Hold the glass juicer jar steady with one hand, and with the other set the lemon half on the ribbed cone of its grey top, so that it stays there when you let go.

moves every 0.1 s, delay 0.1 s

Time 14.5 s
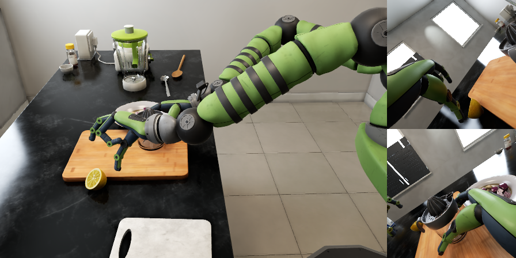C532 R476633451452545425414495551090t516489643i523594644m506594644e590580542 L453617406435576499567557452052t515506644i515411643m507466582e589543395

L495513503476509505500
L496514503476509506500
Rt500507502 L496514503476508506500e498524519
L497514503476508506500e499525520
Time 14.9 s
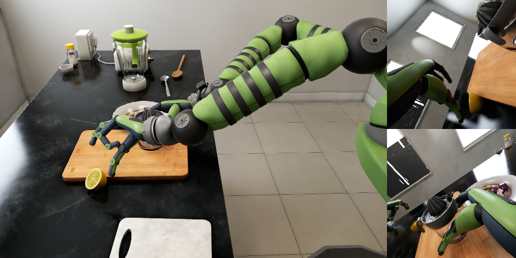C532 R476633451452545425414495551090t516489643i523594644m506594644e590580542 L451621407430570486558544432052t515506644i515411643m507466582e588549399

L497514503476508505500e499525519
L497513502478508505500
L497511502480507504500
L498509501485506503500
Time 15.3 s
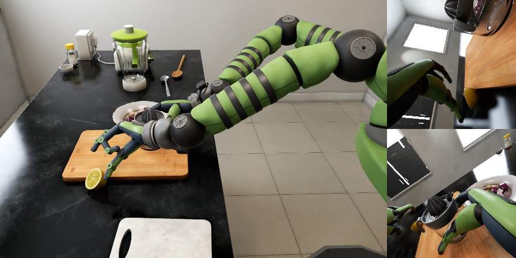C532 R476633451452545425414495551089t516490643i523594644m506594644e590580542 L449626407425561475549527417052t515506644i515411643m507466582e588556406

L499506501489504502500
L500503500494503502500
L501501500497501501500
hold
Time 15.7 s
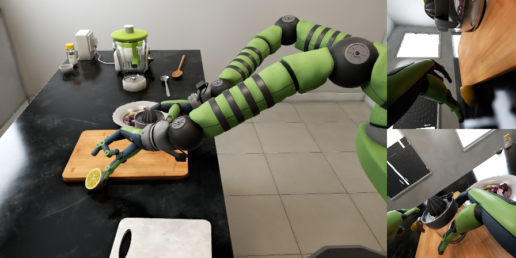C532 R476633451452545425414495551089t516490643i523594644m506594644e590580542 L448628408422555471544516412052t515506644i515411643m507466582e588560408

hold
hold
L499505498
Rt499505501i500496500 L496512498
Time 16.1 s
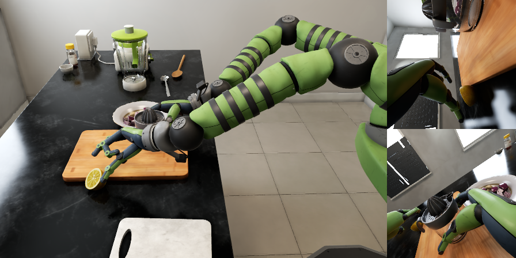C532 R476633451452545425414495551089t516490643i523594644m506594644e590580542 L448628408421554470544515411052t515506644i515411643m507466582e588560408

L493522497
L492527496
L493526496
L495519497
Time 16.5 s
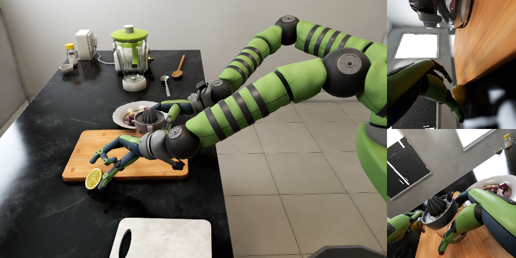C532 R476633451452545425414495551089t515489643i523594644m506594644e590580542 L446635407421554470544515411052t515506644i515411643m507466582e586565407

L497511499
hold
L500501499
hold
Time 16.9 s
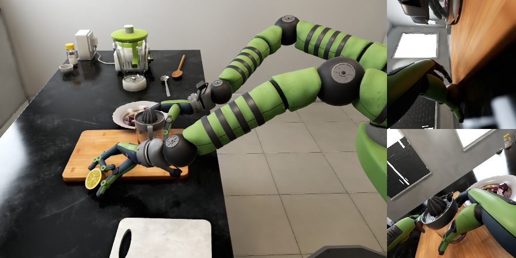C532 R476633451452545425414495551089t515489643i523594644m506594644e590580542 L445639407421554470544515411052t515506644i515411643m507466582e584570407

hold
Lt500495501i500506500
hold
Lt500495501
Lt500495501i500505501
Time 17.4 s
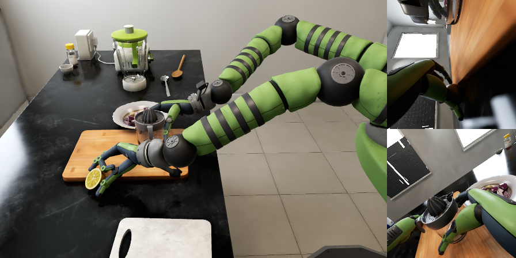C532 R476633451452545425414495551089t515489643i523594644m506594644e590580542 L444639407421554470544515411046t515502645i515416643m507466581e584570406

Lt500495501i500505501
Lt500495501i500505500
Lt499496501i499505500
Rt501506502 Lt499500500i499505500
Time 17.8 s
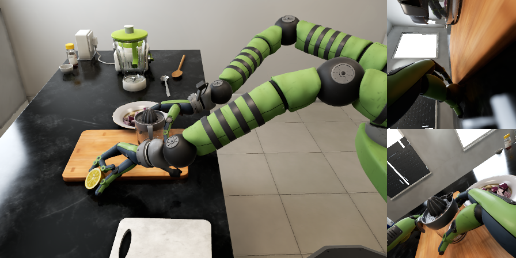C532 R476633451452545425414495551089t515489643i523594644m506594644e590580542 L444639407421554470544515411039t516498645i515421644m507466581e584570406

Lt499498500i500503499m500501499
Lt500494501i501506499m500501497
Lt500488502i501509498m500500496
Lm500500496
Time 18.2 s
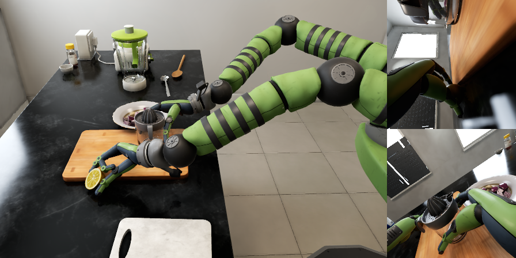C532 R476633451452545425414495551088t515490644i523594644m506594644e590580542 L444639407421554470544515411037t516497646i515423644m507466580e584570406

Lt500489502i501511498m500500496
Lt499490501i501512498m500500496
Lm500500496
Lm500500496
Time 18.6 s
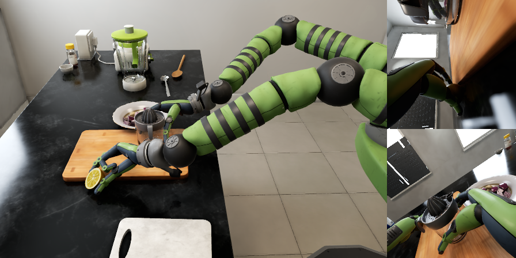C532 R476633451452545425414495551088t515490644i523594644m506594644e590580542 L444639407421554470544515411034t516494646i516424644m506465576e584570406

hold
Lm500500496
hold
Lt500492501m501500496
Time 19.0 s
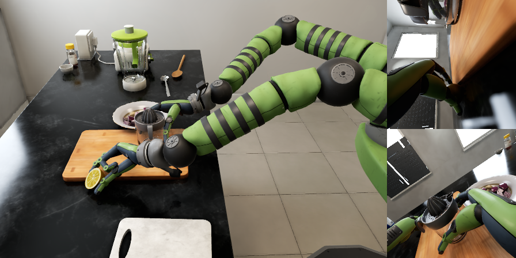C532 R476633451452545425414495551088t515490644i523594644m506594644e590580542 L444639407421554470544515411034t515493646i516424644m506465572e584570406

hold
Lm500499496
hold
hold
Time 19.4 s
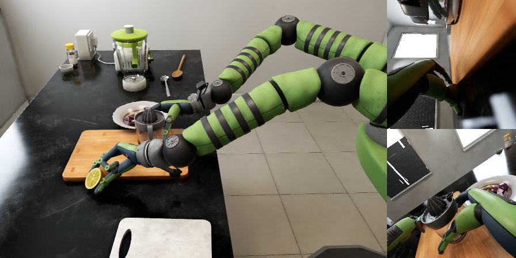C532 R476633451452545425414495551088t515490644i523594644m506594644e590580542 L444639407421554470544515411034t515494646i516424644m507464568e584570406

L501496499
L501493499
L502487498502500500500
Rt499504501 L502481497506499499500e500488494
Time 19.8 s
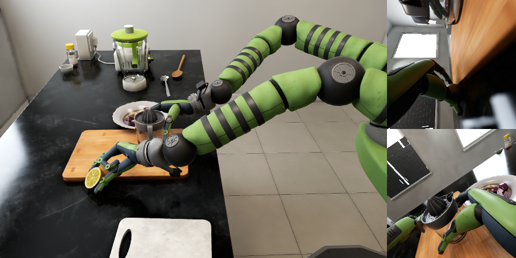C532 R476633451452545425414495551088t515490644i523594644m506594644e590580542 L444638407421554470544515411034t515494646i516424644m506464567e584569406

L502475496512497497500
L501470496518495495500
L501468494522494494500
L501467494523494494500
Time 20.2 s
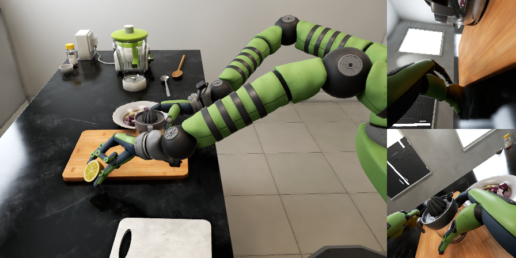C532 R476633451452545425414495551089t515490644i523594644m506594644e590580542 L445631406424560475547525416034t515494646i516424644m506464567e584564404

L501467494524494494500
L501466495524494494500
L501466495524494494500
L502467495524494494500e499479475
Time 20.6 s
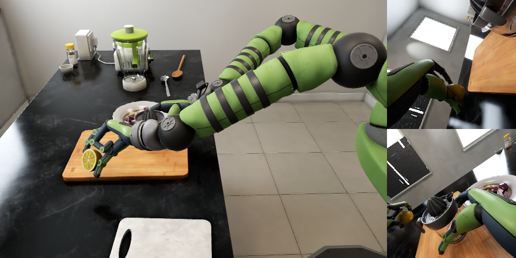C532 R476633451452545425414495551089t515490644i523594644m506594644e590580543 L445622405429570487555543428034t515494646i516424644m506464567e584554395

L503467496524494494500
Rt501504501 L504468498524494494500
L506469502524494494500
L508471504524494495500
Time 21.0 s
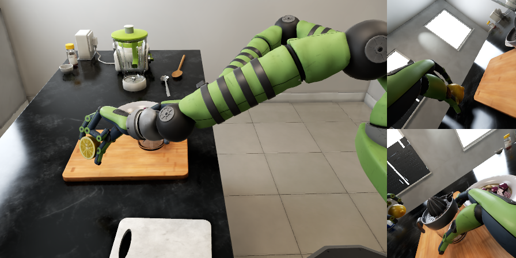C532 R476633451452545425414495551089t515490644i523594644m506594644e590580543 L446612405434576502562556445034t515494646i516424644m506464567e584546387

L510474508524494494500
L512478512524494494500
L514482516524494494500
L516486518524494494500
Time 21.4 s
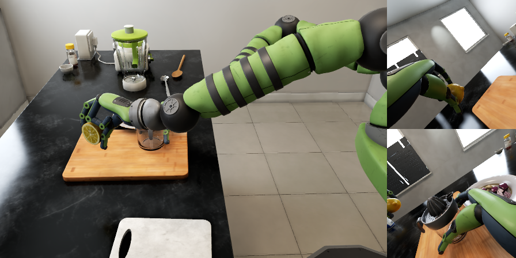C532 R476633451452545425414495551089t515490644i523594644m506594644e590580543 L449604409438577518569564466034t515494646i516424644m506464567e586540382

L516489519524494494500
L517492520524494494500
L517496520524494494500e507494509
L517497521524493494500e507496511
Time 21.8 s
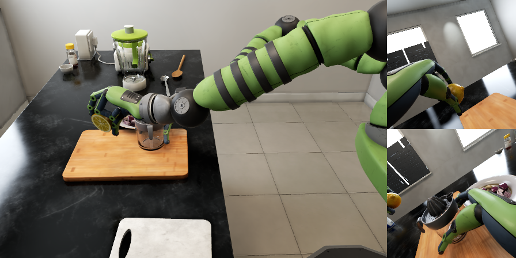C532 R476633451452545425414495551089t515490644i523594644m506594644e590580543 L454601417442574534575565488034t515494646i516424644m506464567e589536382

L517498522524493494500
L517499521524493494500
L517499522524494495500
L517500522524494494500
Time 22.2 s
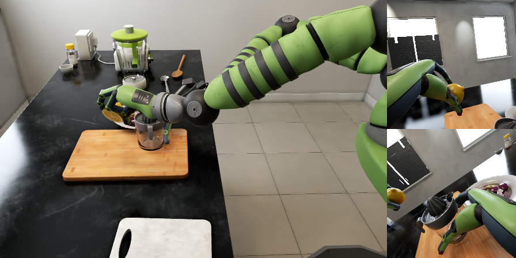C532 R476633451452545425414495551089t515490644i523594644m506594644e590580543 L459600425443566549579561511034t515494646i516424644m506464567e592534385

L517500522524494494500
L517499522524494494500
L518500522524494494500
L518500523524494494500t501492501i500511498
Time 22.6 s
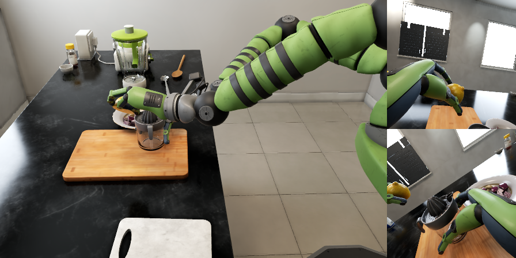C532 R476633451452545425414495551089t515490644i523594644m506594644e590580542 L464600433443555561581550531034t515494646i516424644m506464567e593533387

L518501522524494494500e504501512
L518501523524494494500e504502512
L518503523524493494500
L518505524524493494500
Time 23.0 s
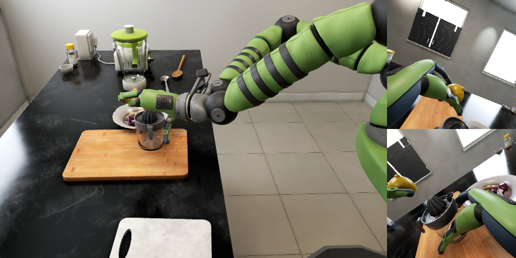C532 R476633451452545425414495551089t515490644i523594644m506594644e590580542 L469600441441541570581534548035t516494646i515424644m506464567e595532390

L517508523524494494500
L516512521523494494500
L513514517522494495500
L511516513520495495500
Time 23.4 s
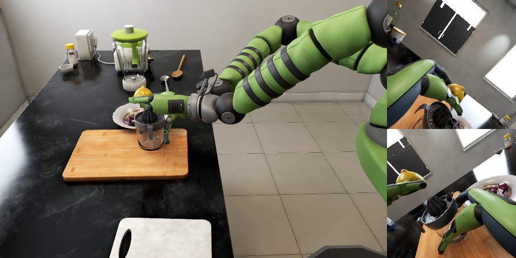C532 R476633451452545425414495551089t515490644i523594644m506594644e590580542 L474602449438525575579515560035t516494646i515424644m506464567e595534393

L508516507516496496500
L505514503511497497500
L503510501
L502507500
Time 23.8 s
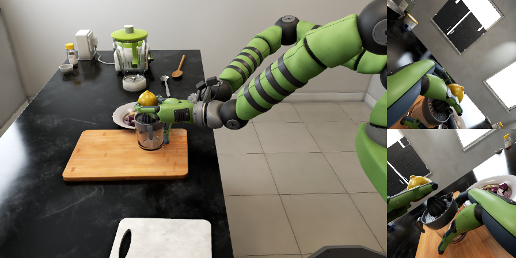C532 R476633451452545425414495551089t515490644i523594644m506594644e590580542 L475607452436515575576501565035t516494646i515424644m506464567e593537394

L501503500501500500500
L501501499
hold
hold
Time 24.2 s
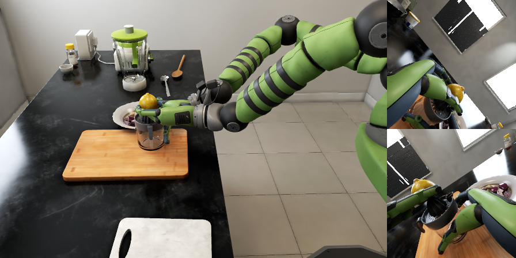C532 R476633451452545425414495551089t515490644i523594644m506594644e590580542 L475608452436514575576500565035t516494646i515424644m506464567e593539394

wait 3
L501498498
Lt499492501
hold
hold
L501500498
L502501498
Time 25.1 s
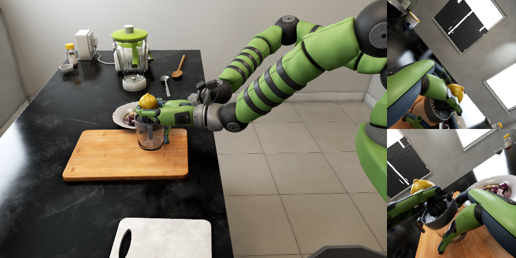C532 R476633451452545425414495551089t515490644i523594644m506594644e590580542 L475608452436514575576500565035t515494646i515424644m506464567e592539394

L502502498
L502503498
hold
L501502499
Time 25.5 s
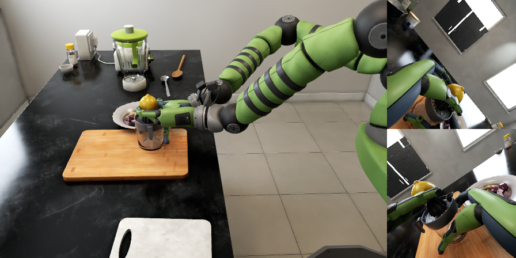C532 R476633451452545425414495551089t515490644i523594644m506594644e590580542 L476609452436514575576500565035t515494646i515424644m506464567e592539394

hold
hold
hold
hold
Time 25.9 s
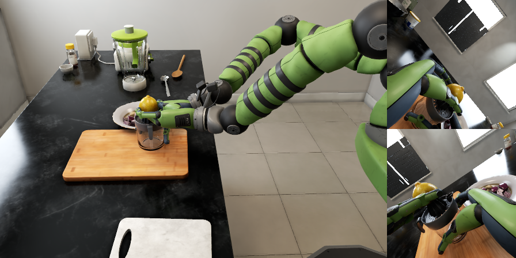C532 R476633451452545425414495551089t515490644i523594644m506594644e590580542 L476610452436514575576500565035t515494646i515424644m506464567e592539394

hold
L501499500
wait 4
L501500499
hold
hold
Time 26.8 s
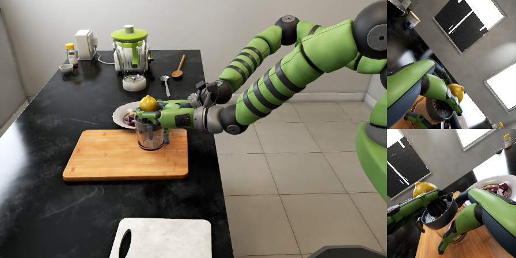C532 R476633451452545425414495551089t515490644i523594644m506594644e590580542 L476610452436514575576500565035t515494646i515424644m506464567e592540394

Lt500496500i500505499
Lt499500500i499500500
Lt500501500i500499500
hold
